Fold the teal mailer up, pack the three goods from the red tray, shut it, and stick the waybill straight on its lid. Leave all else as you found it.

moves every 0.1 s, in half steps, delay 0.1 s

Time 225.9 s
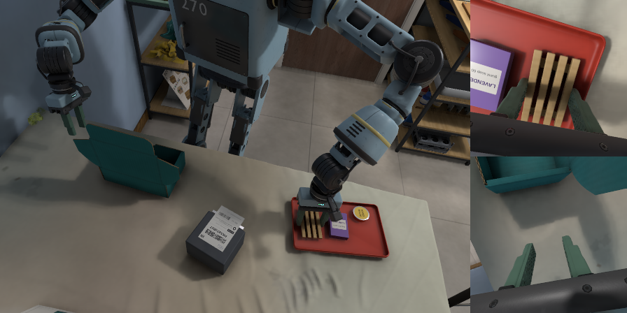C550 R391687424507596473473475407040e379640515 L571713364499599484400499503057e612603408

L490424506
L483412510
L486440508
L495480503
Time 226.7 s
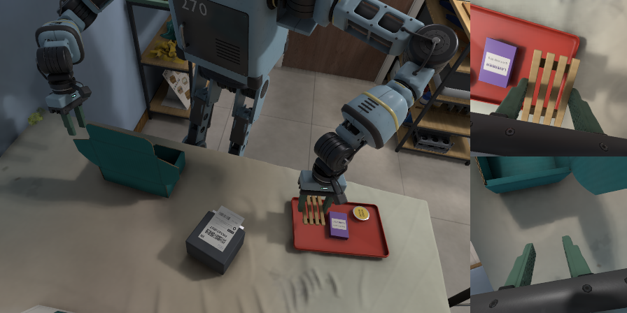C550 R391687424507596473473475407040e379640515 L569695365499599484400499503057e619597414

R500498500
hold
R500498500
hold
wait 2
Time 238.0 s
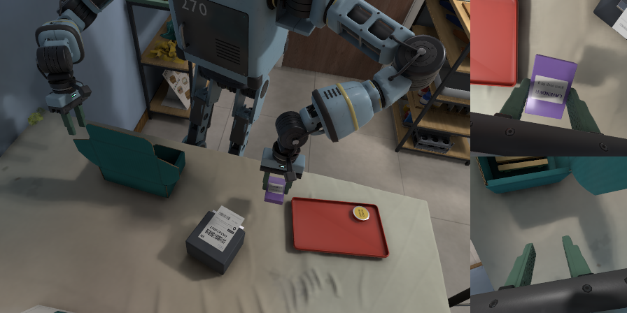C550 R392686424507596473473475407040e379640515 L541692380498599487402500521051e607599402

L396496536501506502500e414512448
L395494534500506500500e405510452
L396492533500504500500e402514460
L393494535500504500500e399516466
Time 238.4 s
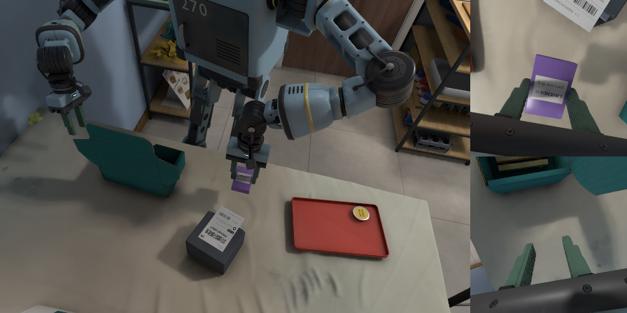C550 R392686425507596473473475407040e379640515 L518691388497599487403500524051e588603391

L397498537500504500500e396518473
L395492534501504502500e396514480
L396494533501504502500e396512489
L395494531500504500500
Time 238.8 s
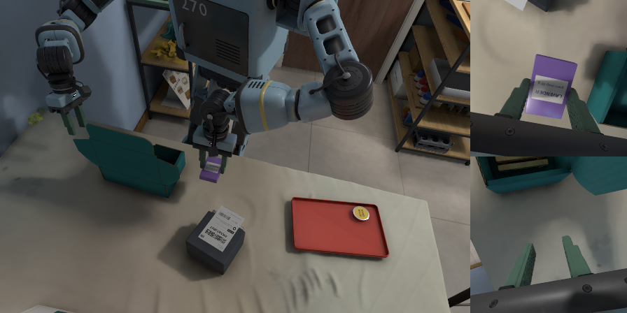C550 R392686424507596473473475407040e379640515 L495690395497599487404500527051e566606385

L394494529
L393496528
L392496526e397510518
L394496525e399506525
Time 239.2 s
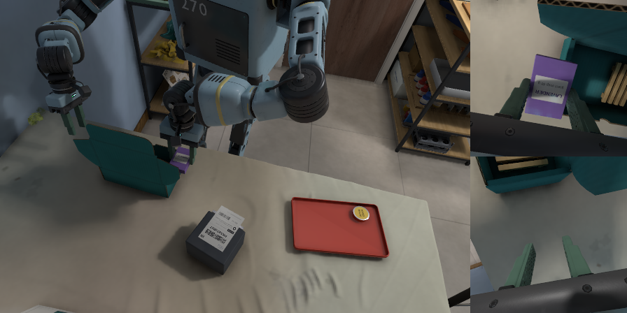C550 R392686424507596473473475407040e379640515 L472689401497599487404501528051e543609386

L392494526e400506531
L392496526e402508539
L396498524e408508545
L408510521
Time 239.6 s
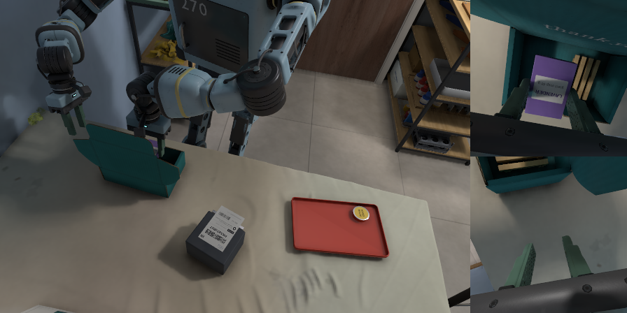C550 R392686425507596473473476407040e379640515 L449689407497599488404501528051e521611393

L428530519
L455562510
L481586504
L497584499
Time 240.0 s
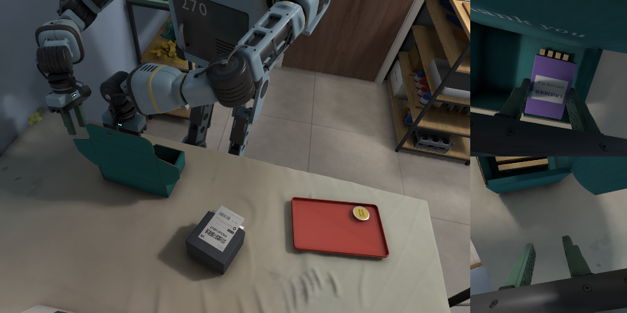C550 R391686425507596473473475407040e379640515 L433695411497599488404501528051e506617403

L502566499e493532520
L502544499e495518515
L502528499498500501511
L502512499
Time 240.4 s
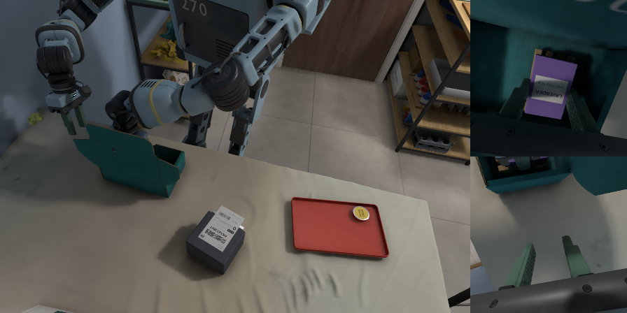C550 R392686424507596473473475407040e379640515 L432710411497599487404500528051e504624408

hold
hold
hold
hold
L500454500
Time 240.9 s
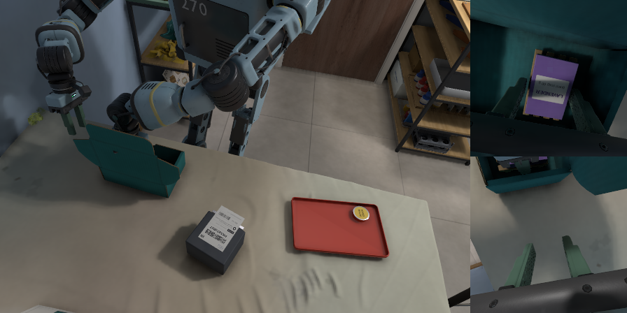C550 R392686424507596473473475407040e379640515 L432711411496599487404500528062e504625409

L502408499
L509394495e517438458
L522412494e525444460
L549438488e547460454
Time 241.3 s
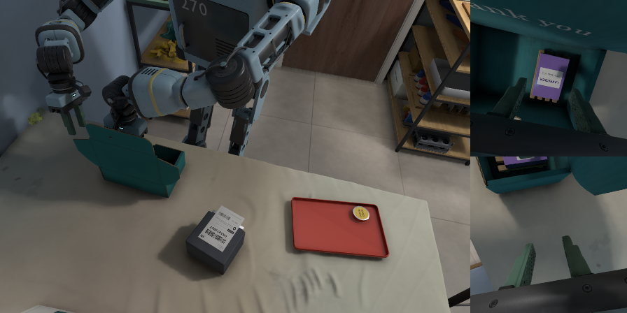C550 R392686424507596472473475407040e379640515 L433696411496599486404500528062e506617403

L577466481e568474451
L597488476502500499500e586484450
L606496475e595488456
L610502475e601490462
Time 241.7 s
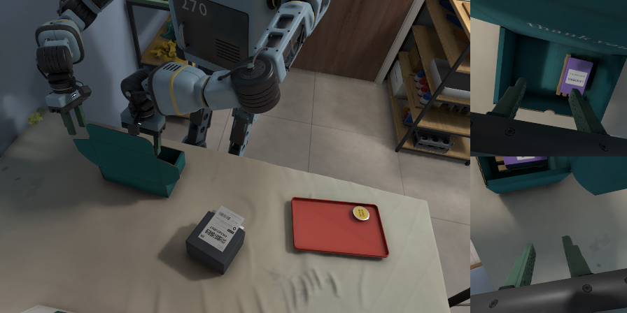C550 R392686424507596473473475407040e379640515 L450687406496599487404500528062e520610393

L609502473e602488468
L609502473e603490474
L610502475e604488483
L610502475499498498500
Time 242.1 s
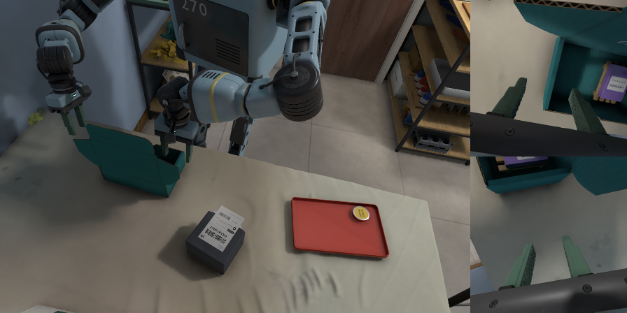C550 R392686425507596473473475407040e379640515 L474688401496599487404500528062e542608386

L610502478500494500500
L610506482502492499500
L612506481501488497500e606486515
L610506482499488498500e604484523
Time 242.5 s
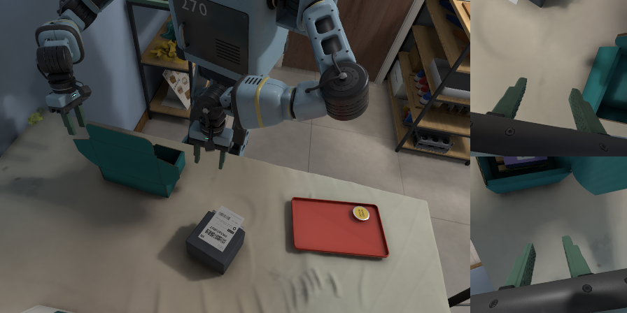C550 R392686424507596473473475407040e379640515 L495688397496599487403500525062e566606385

L610506482500488500503e609486531
L612508486502486499500e607488540
L611506484500486500500e604484548
L610504482500488500500
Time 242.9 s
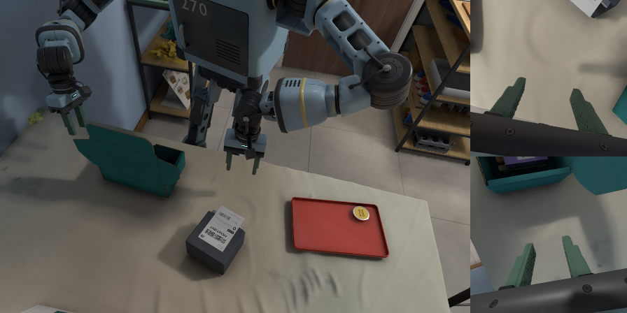C550 R392686425507596473473475407040e379640515 L522690393498599487401500514065e589603392

L611506484499488498500
L611508484499488498500
L610506482500488500500
L610506482500486500500
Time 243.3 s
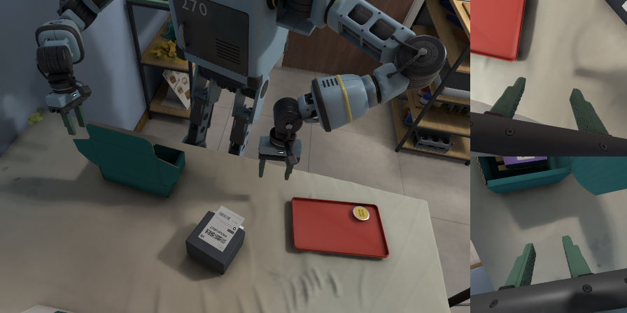C550 R392686424507596473473475407040e379640515 L543691390499599486400500507065e610600406

L611506484500486500500
L611506484499488498500
L611506484499488498500
L610506482500486500500e539488567
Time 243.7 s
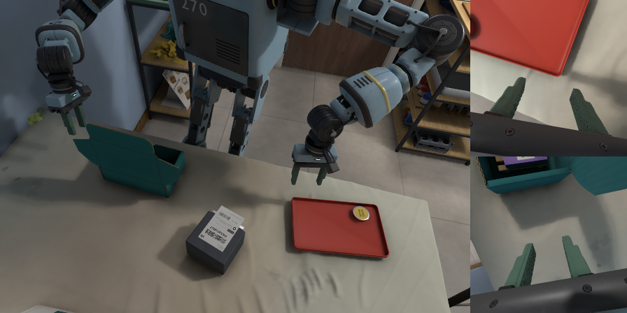C550 R392686424507596472473475407040e379640515 L570692386501599486400500496065e624595422

L610506482500486500503
L610506482500488500500
L611506484501488497500
L610504482499488498500
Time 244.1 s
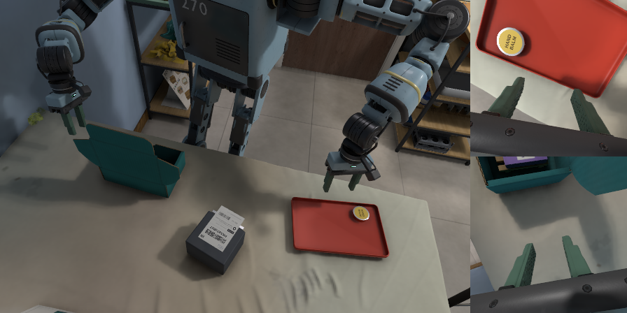C550 R392686425507596473473475407040e379640515 L591693383502599487401500488068e631593435

L604506483500488500500
L564504490500492500500
L524500498e502502508
Le501506506
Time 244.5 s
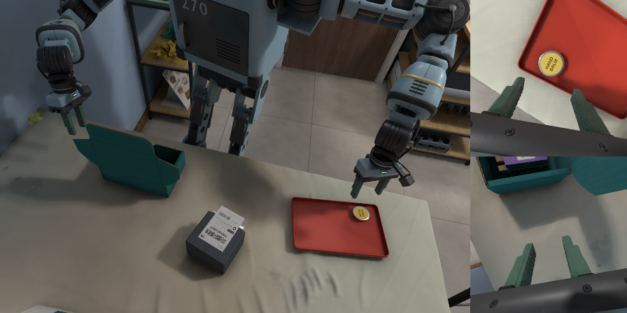C550 R392686424507596473473475407040e379640515 L611694380503599487402500480068e633590441

L497500499
hold
hold
hold
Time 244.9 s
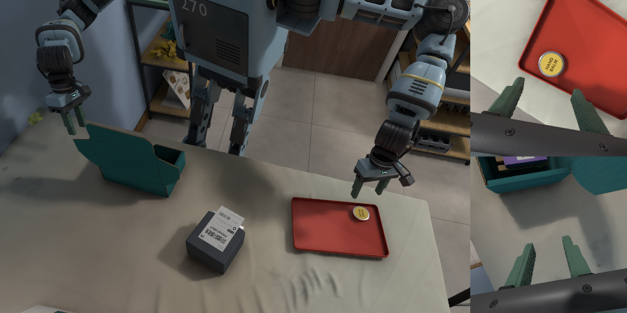C550 R392686424507596472473475407040e379640515 L611694380503599487402500480068e634591441

L502544480500500500496
L506582462
L503582466
L502558483
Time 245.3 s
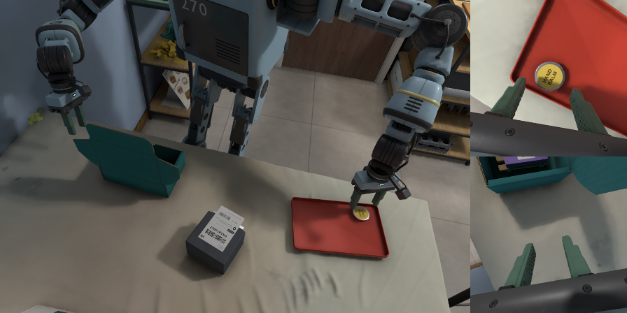C550 R392686425507596473473475407040e379640515 L611703376503599487402500480064e630594432

L501534497
L501518502
L501508502
hold
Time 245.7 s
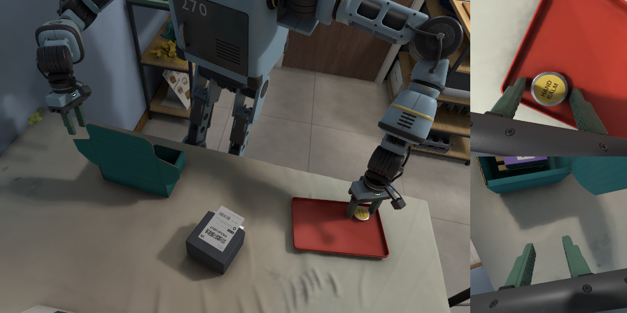C550 R392686425507596472473475407040e379640515 L612712374503599487402500480064e626596425

hold
L500500500500500500460
L500500500500500500460
L500500500500500500460
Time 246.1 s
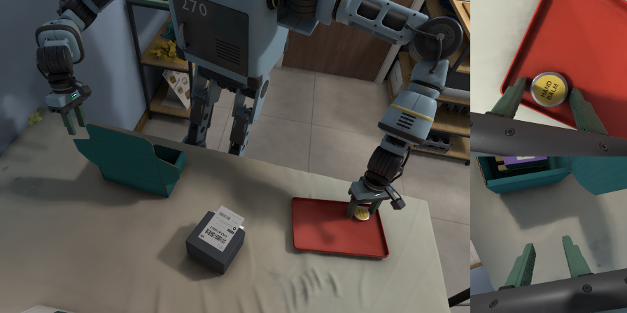C550 R392686424507596473473475407040e379640515 L612712374503599487402500480056e626596424

L500500500500500500460
L500496500500500500490
L500476500500500500490
L497452499500500500490
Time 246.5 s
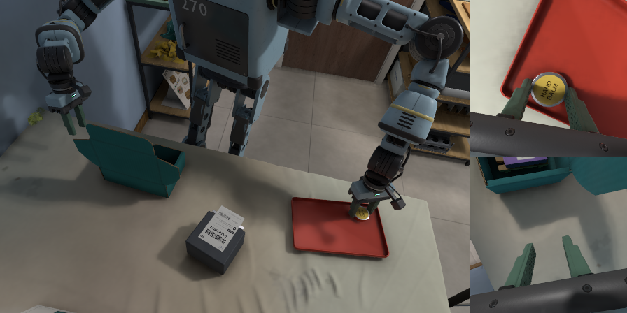C550 R392686424507596473473475407040e379640515 L612712374503599487402500480048e626596425

L489424502
L480410505
L486440504
L494478501
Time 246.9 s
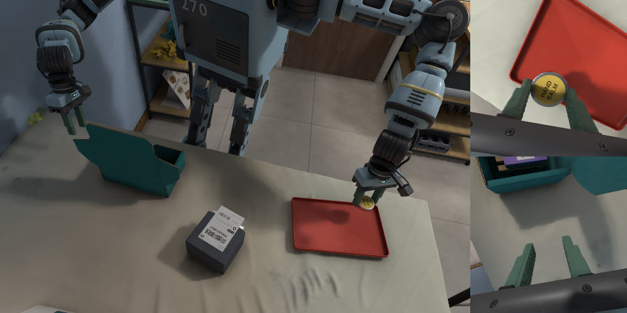C550 R392686425507596472473475407040e379640515 L609696374503599486402500480048e631592435

hold
L499502498
L494502501
L455498510500506500500
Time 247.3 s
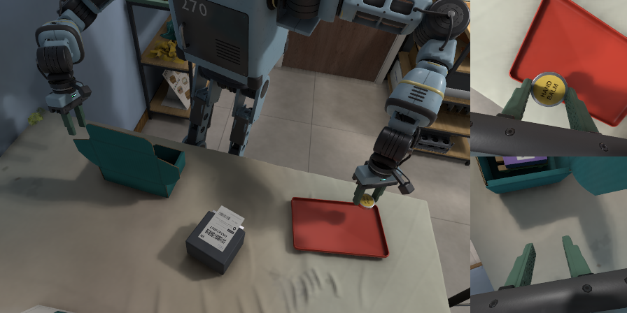C550 R392686424507596473473475407040e379640515 L609695374503599487402500479048e632592436

L412496516500510500500
L394496520500512500500
L392496521500512500500
L390496522500512500500
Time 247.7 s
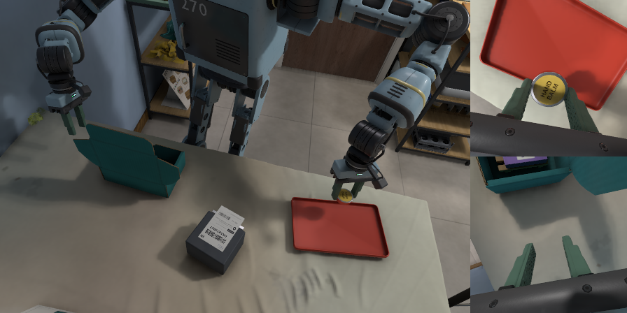C550 R392686424507596473473475407040e379640515 L594694377502599486401500485048e630592432

L392496521501514502500
L392496521501514502500
L394496520500512500500
L390496522500512500500
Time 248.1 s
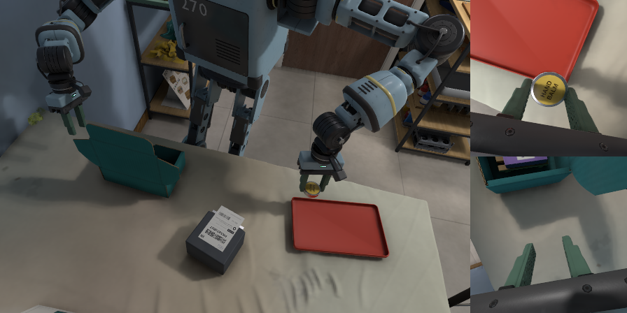C550 R392686424507596473473475407040e379640515 L567693382501599486400500496048e624595422

L392494521500512500500e442518432
L392494521500512500500
L392494521501514502500
L393498523503514501500
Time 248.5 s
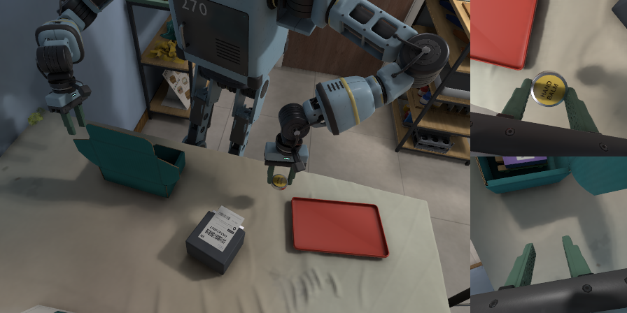C550 R392686424507596473473475407040e379640515 L544692387500599486400500505048e612599407

L394496520500512500500
L394494520500512500500e407516443
L392496521500512500500e400514447
L394494520500512500500e399516457
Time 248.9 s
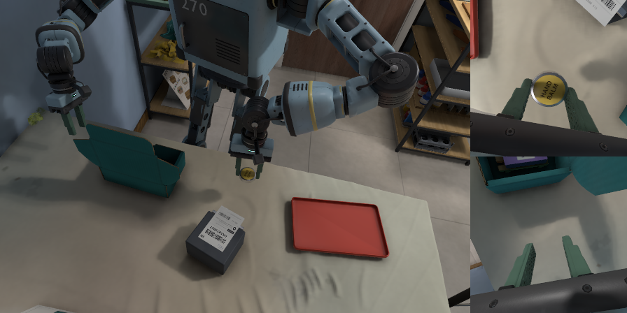C550 R392686424507596473473475407040e379640515 L521691391498599487401500515048e594604394

L393496523501512502500e399516466
L392494521501512502500
L394496520498512501500
L393496523500510500500
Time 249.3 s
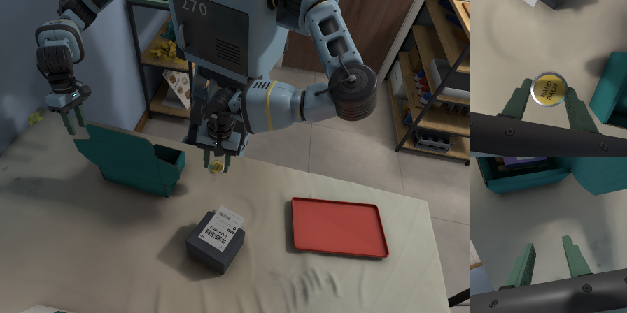C550 R392686424507596473473475407040e379640515 L500690395497599487403500522048e572608387

L393494523500508500500e393508495
L394492520e394504502
L394494520e397506509
L397498521501502502500e401512516
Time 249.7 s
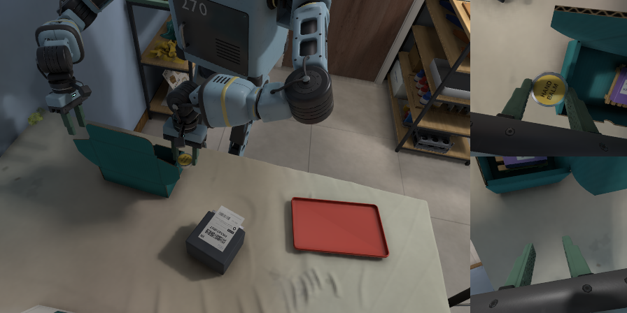C550 R392686424507596473473475407040e379640515 L474689400497599487404501528048e548610385

L401500521e406512522
L420522517
L444548512
L471578505
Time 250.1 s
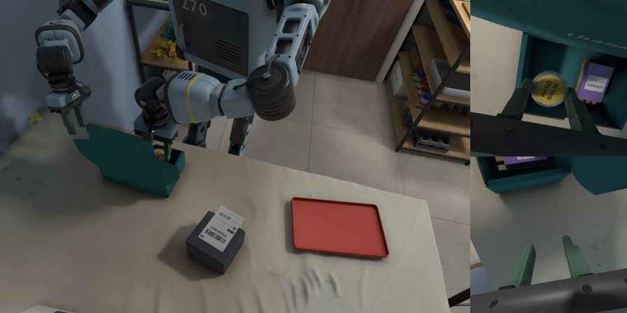C550 R391686425507596473473475407040e379640515 L455692404497599488404500529048e529613390

L491594501
L502586499498500501500e490542522
L503566501
L502544499
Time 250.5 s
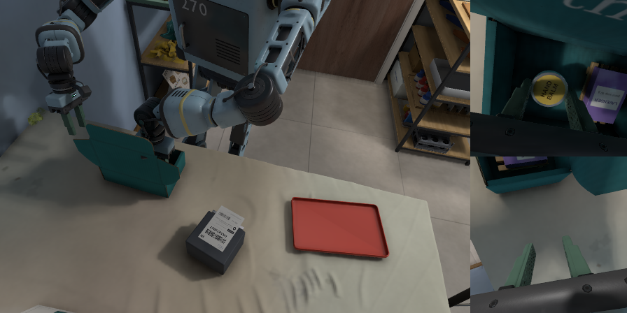C550 R392686424507596473473475407040e379640515 L453710405496599487404500529048e523623396

L503528501500500500512
L502512499
hold
hold
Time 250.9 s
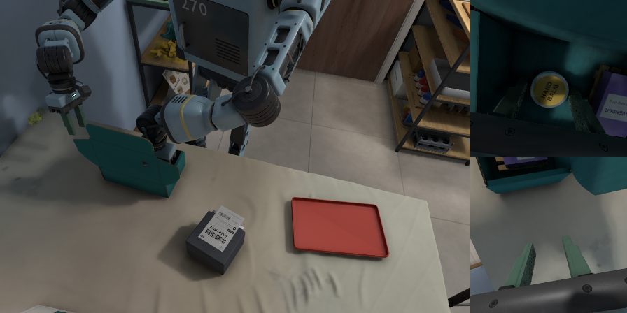C550 R392686424507596473473475407040e379640515 L453715405496599487404500529060e523627398

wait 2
L500454500
L500406500e511448471
L499388498e511436468
L504400500499504498503e513442474
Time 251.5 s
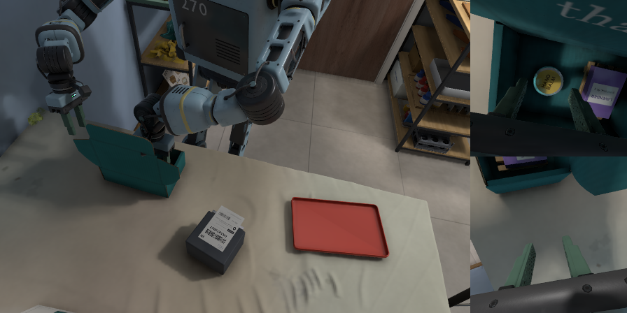C550 R392686424507596472473475407040e379640515 L453702405496599487404500529060e524621395

L514418501496512498500
L526442501494520497500
L538466501493528495500
L542480501491534496505
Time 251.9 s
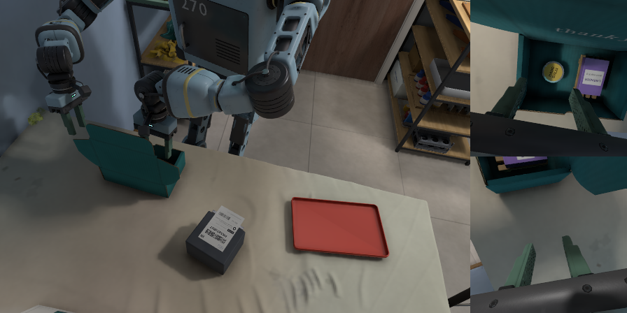C550 R392686425507596473473475407040e379640515 L457687405496599484408502539063e528611390

L545486502488536495500
L545486502490536494500
L541486499492536493500e528470488
L533484497492536493504
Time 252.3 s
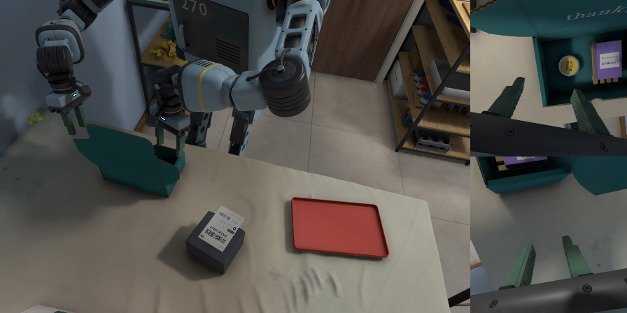C550 R392686424507596473473475407040e379640515 L466683405494597478422509562068e535606387

L524482493493538492500
L517482493497538490500
L513480490497538490500
L510478489498536492500
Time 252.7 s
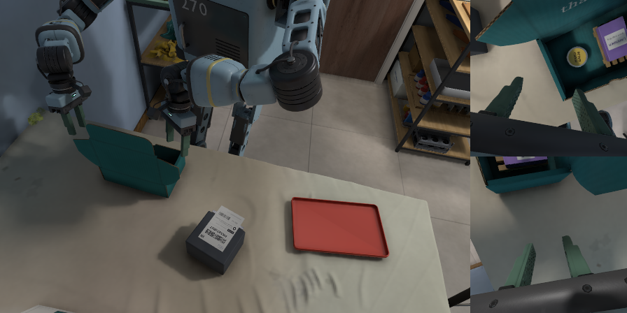C550 R392686424507596473473475407040e379640515 L471679404493597475443516581072e539600385

L510480489498536492500
L511480491497536490504e510468497
L513480490498538489500
R499498494 L510478489497538490503
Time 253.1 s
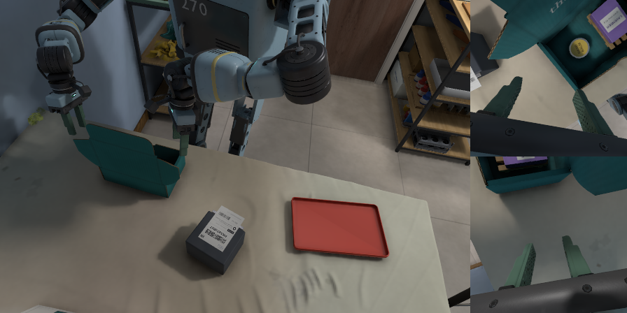C550 R392686424507596472473475407040e379640515 L474675402493597475469521593076e542595384

R493494465503500498500 L512480488497536490500
R487486431508500498500 L512478488497536490500
R486484413510498497500 L512478488498536489500
R485484411509500495500 L512480488498536489500
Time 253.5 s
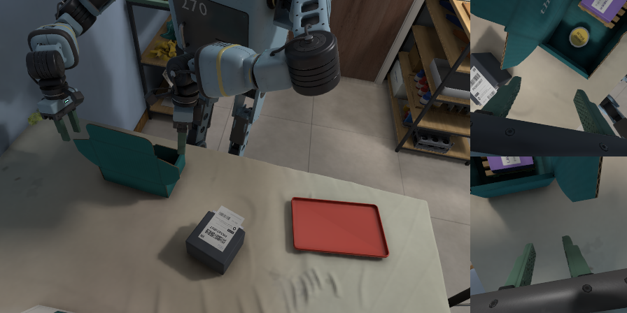C550 R390684415509597476472479406040e381639507 L476670400493597475497524597077e545589384

R483484415509500495500 L509480488499536491500
R484482421507500496500 L502480483502532492503e512476500
R492488451504500500500 L489484469511524491500e503482501
R497496483 L474486455520516491500e494494501
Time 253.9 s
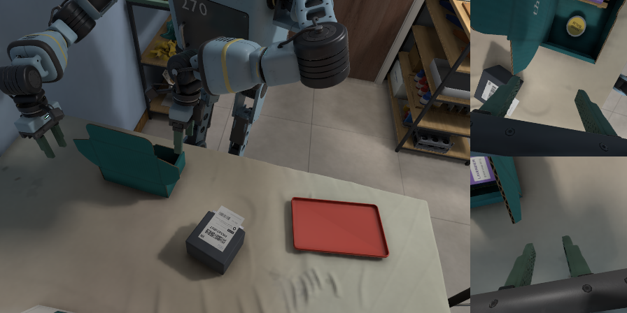C550 R387681399513597481472486405040e388632485 L477666397493597477521524595080e548584384

R497502499 L459488443529508490500e479508500
L454488441532502491500e466516501
L471496462522500494500e473514502
L489498485
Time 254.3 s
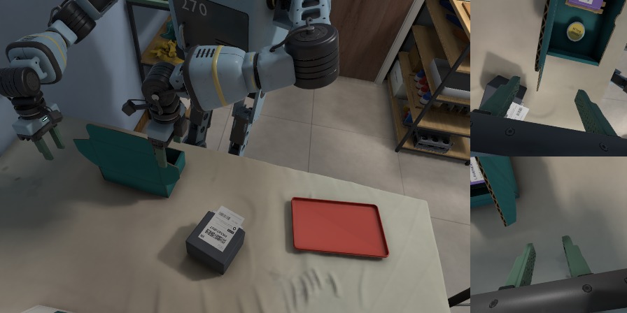C550 R386682397512598482472486405040e389631482 L469664385500600499528501596080e544585384

hold
hold
hold
hold
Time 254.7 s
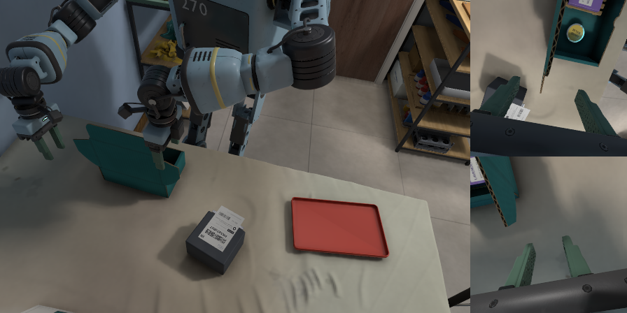C550 R387681397512598482472486405040e389630482 L469663384500600500529500596080e542586384

R499500498 L501500497
R499500498
hold
hold
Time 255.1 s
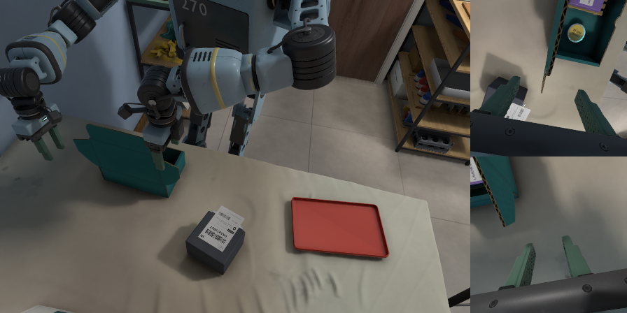C550 R386681396512598482472486405040e389630482 L469663384500600500529500596080e542586384

L466500506500500500495
L433500512500500500487
L419502515
R501502497501500497500 L420506517500500500483
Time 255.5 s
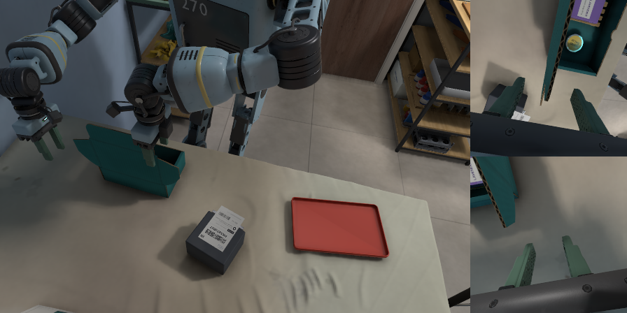C550 R386681396512598482472486405040e389630482 L460663385500600500529500596067e536587385

R515500489508500493500 L423518519e423516527
R533500481514500487500 L432524519500500500471e430518527
R551500477514500485500 L460522512e457516518
R556504481513500486500 L486516504500500500464
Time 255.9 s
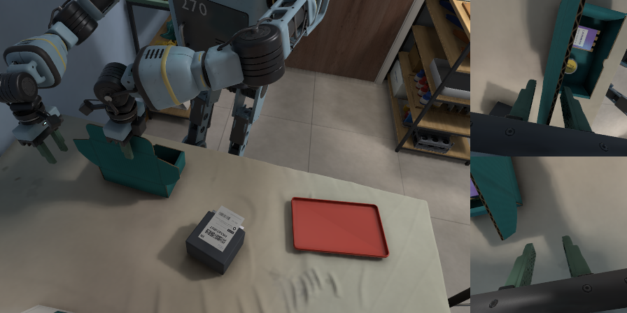C550 R391682393519597488471494404040e392628477 L445667389501600501529499596029e519591391

R540498488507498492500 L499506498499500503500
R515500498 L501504502
L501506502
L501508502
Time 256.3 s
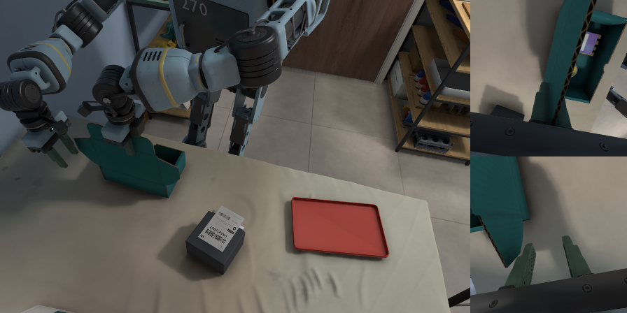C550 R398682392524597493472500404040e398626471 L444668389500600500529500596003e518592391

L503510501
L503514501
L503516501
hold
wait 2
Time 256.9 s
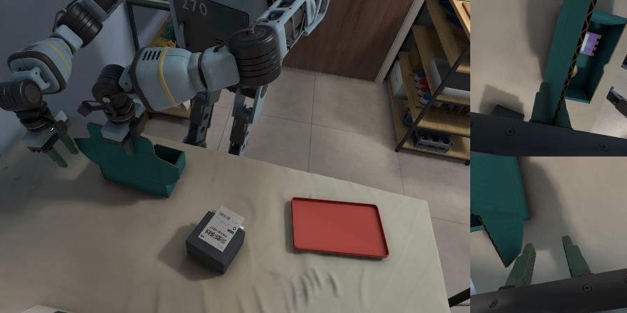C550 R398682392524597493472500404040e398626471 L444668389501600500529500596003e517592392

hold
hold
R498496497
hold
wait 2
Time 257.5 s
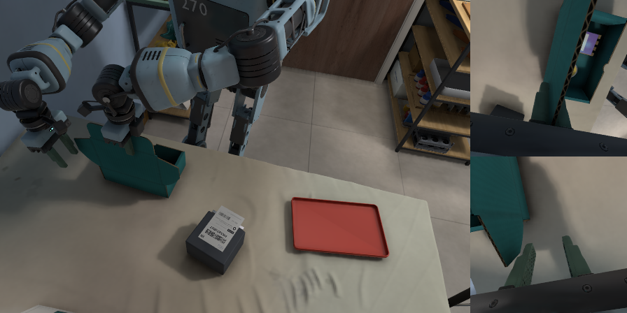C550 R398682392524597493472500404040e398626471 L444668389501600500529500596003e517592392

R508500514498500489505
R516498528495500480515
R522498534493500476500
R530498531492500475507
